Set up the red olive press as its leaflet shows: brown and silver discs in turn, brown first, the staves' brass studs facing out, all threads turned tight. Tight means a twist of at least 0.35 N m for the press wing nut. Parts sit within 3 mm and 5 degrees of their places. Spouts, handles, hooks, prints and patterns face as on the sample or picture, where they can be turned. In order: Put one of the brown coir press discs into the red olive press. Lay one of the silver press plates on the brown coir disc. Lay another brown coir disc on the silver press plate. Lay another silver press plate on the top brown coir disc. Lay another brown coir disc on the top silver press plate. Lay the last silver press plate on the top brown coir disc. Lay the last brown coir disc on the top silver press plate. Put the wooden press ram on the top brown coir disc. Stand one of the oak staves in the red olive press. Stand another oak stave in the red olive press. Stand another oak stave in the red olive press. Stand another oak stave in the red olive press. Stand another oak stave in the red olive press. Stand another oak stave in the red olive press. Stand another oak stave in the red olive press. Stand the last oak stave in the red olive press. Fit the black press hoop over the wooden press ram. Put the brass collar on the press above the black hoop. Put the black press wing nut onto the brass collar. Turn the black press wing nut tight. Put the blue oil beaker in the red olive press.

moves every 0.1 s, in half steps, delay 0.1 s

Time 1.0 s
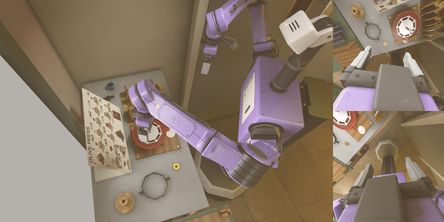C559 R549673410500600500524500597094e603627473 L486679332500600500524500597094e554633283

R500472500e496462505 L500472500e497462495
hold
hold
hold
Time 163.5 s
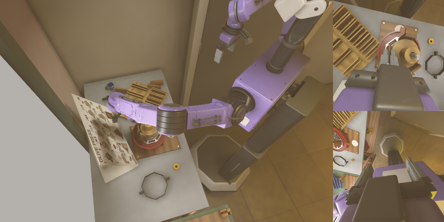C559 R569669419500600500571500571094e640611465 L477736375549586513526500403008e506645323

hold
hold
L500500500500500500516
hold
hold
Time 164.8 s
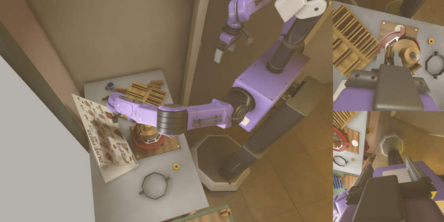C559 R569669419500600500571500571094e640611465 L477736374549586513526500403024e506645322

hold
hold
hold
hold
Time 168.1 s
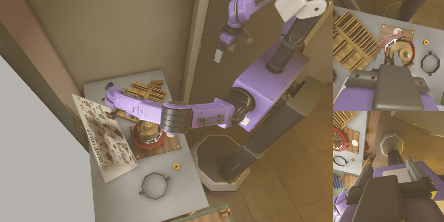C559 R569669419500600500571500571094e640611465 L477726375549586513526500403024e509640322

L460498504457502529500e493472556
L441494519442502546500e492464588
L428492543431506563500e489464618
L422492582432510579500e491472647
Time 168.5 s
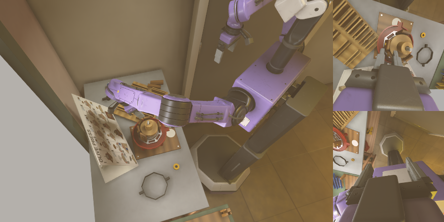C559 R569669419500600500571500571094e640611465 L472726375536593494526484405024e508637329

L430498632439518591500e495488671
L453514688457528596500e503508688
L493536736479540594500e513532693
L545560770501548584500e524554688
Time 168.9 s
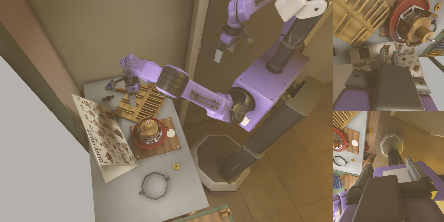C559 R569670419500600500571500571094e640611465 L460726393489590458532464413024e507634356

L601578779521552567500e533570671
L644588764534550547500e540576650
L666586729540546529500e544574621
L660574678538538516500e539566591
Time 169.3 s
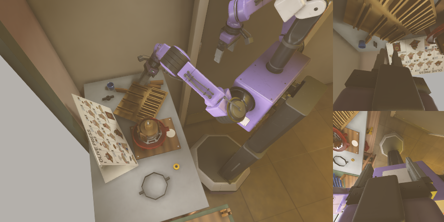C559 R569669420500600500571500570094e640611465 L471737437443577472519479404024e512644386

L630554624532528506500e530546559
L583532571522516501500e518528531
L539514532
L513504509504504500500
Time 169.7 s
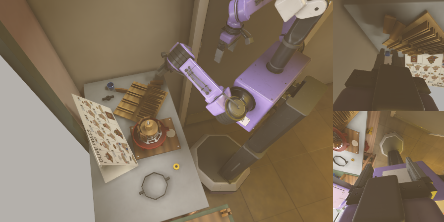C559 R570669420500600500571500571094e640611465 L495747462435576497503498400024e518654399

hold
hold
hold
L500512500500500500517
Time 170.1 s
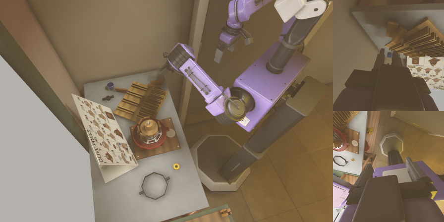C559 R569669419500600500571500571094e640611465 L496748463435576499501500400024e518654399

L499530498
L499558498
L498576497
L501574497e501548516
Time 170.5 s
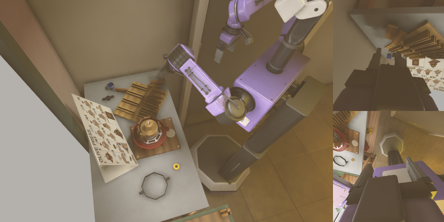C559 R570669419500600500571500570094e640611465 L496754463435576499501500400041e519658402

L501556497e500544514
L500532500
L500514500500500500500
hold
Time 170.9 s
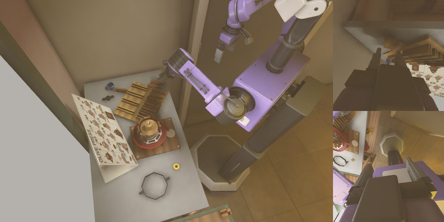C559 R569669420500600500571500571094e640611465 L496763463435576499501500400041e519664403

hold
L500514500501500497500
L500528500501502494500
L502542499
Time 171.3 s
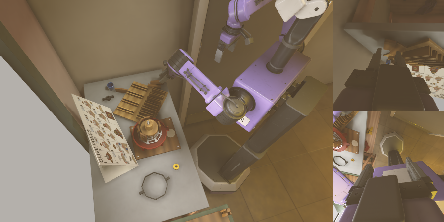C559 R570669419500600500571500571094e640611465 L496764463436577499501500400041e519664403

L502542499500502496500
L503530501
hold
L500504500
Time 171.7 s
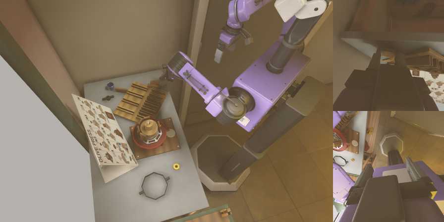C559 R569669419500600500571500571094e640611465 L496770463437578500500500400041e519669404

L499500498500500500460
hold
hold
hold
hold
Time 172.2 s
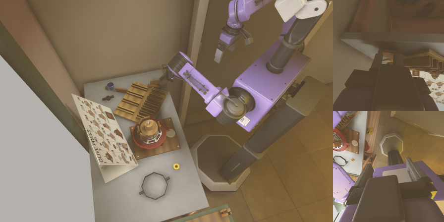C559 R569669419500600500571500571094e640611465 L496771463437578500500500400032e519669404

hold
L501492509
L500482514
L497450514503498498500e494472490
L492424503506496494500e479448471
L482414483511488484500e460434445
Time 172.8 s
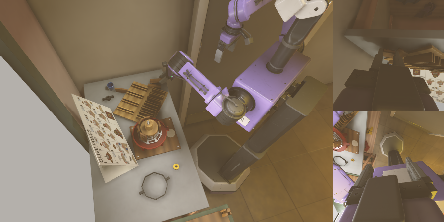C559 R569670420500600500571500571094e640611465 L496766465438578500501501400032e519668404

L473422465516480476500e448438426
L464442454520476468500
L463456453521474466500
L460468452522474464500
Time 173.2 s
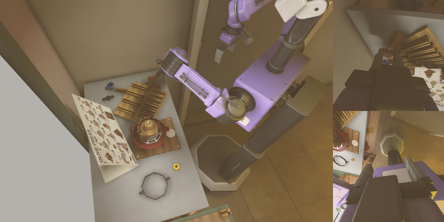C559 R570669419500600500571500571094e640611465 L492754459449586502512509401032e511657393

L461474454521472466500
L463478453522472464500
L464480454522472464500
L461482454522474464500e462514403
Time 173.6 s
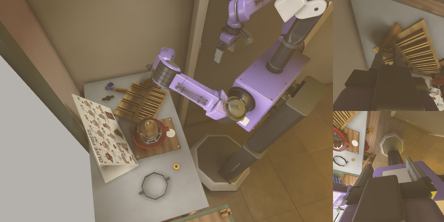C559 R570669420500600500571500571094e640611465 L484749450470595508532518407032e501654374

L461484454521474466500e468522404
L461486454521474466500
L462488455524472466500
L461488456524472466500
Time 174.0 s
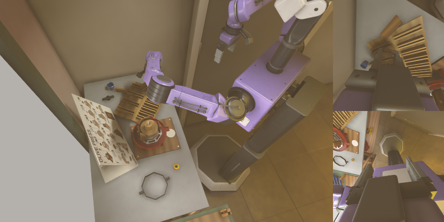C559 R569670419500600500571500571094e640611465 L479747444485598516548521415032e497657362

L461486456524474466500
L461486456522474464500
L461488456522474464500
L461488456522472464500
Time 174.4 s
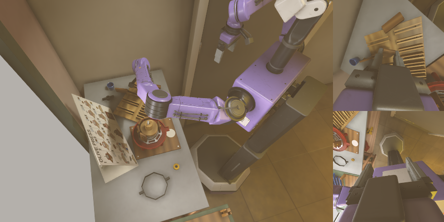C559 R569669419500600500571500570094e640611465 L472744436502596528565520427032e495661348

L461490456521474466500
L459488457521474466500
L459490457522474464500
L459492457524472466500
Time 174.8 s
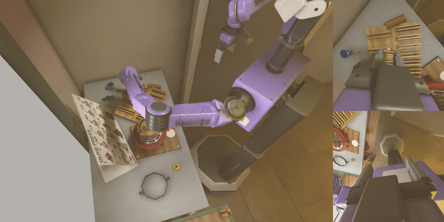C559 R569669419500600500571500571094e640611465 L465742429516590541579514440032e495666338

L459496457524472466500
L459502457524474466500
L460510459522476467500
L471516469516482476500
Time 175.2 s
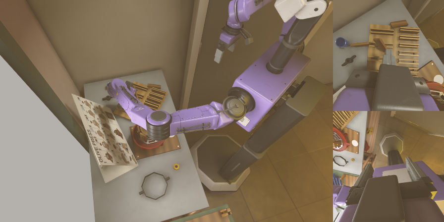C559 R569669419500600500571500571094e640611465 L458742422525579556589504455000e496671331

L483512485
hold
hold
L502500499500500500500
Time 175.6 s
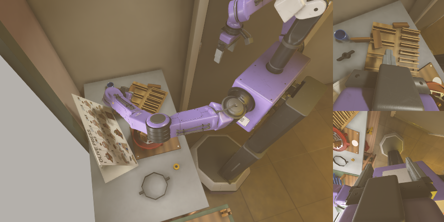C559 R569669419500600500571500571094e640611465 L455744419528574562592499460000e496674330

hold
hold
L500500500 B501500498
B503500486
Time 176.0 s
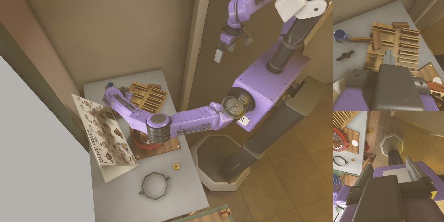C559 R569669419500600500571500570094e640611465 L455744419528574562592499460000e496674330

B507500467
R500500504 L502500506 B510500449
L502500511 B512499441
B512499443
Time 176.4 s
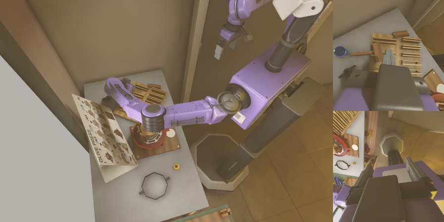C559 R571669426500600500577500563094e644611465 L457744437534574559587499452000e491674341

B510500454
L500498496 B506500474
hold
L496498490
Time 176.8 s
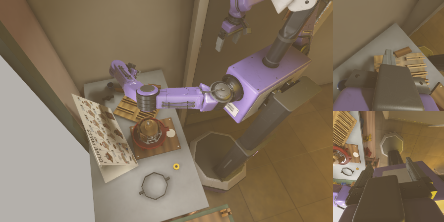C559 R575670436500600500584500554094e653611465 L463744459540574554581498442000e484674362

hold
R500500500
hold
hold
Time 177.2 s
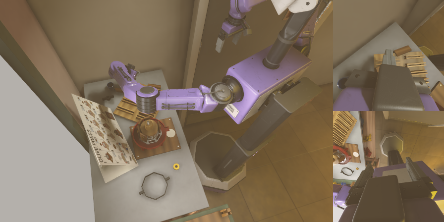C559 R575669434500600500584500554094e653611465 L462744457540574555582499442000e485674362

hold
hold
L497502499492496503540
L494504499485494507540
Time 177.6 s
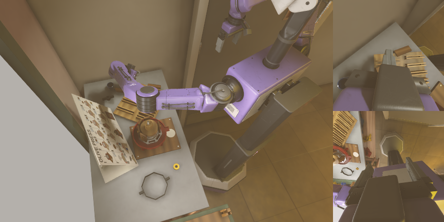C559 R575669434500600500584500554094e653611465 L462744457540574555582499442000e485674362

L492508498476490511536
L491510496471488514500
L490512495465484515500
L487512494461482517500
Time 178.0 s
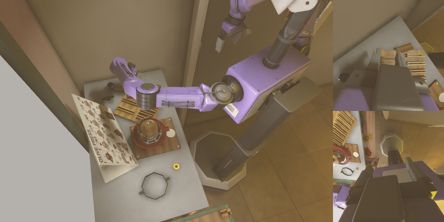C559 R575669434500600500584500554094e653611465 L461745457532583546585496447043e485672364

L484512494459480517500
L483514492457480518500
L485512491457480518500
L486512490458482520500
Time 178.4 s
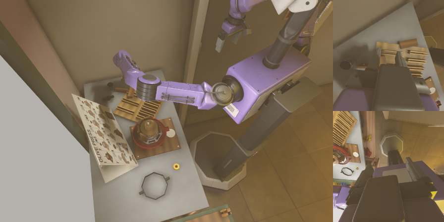C559 R575669434500600500584500554094e653611465 L458748456519594527591493459043e485666370

L486512490458482520500
L486512490457482518500
L486512490457480518500
L486512490457480518500
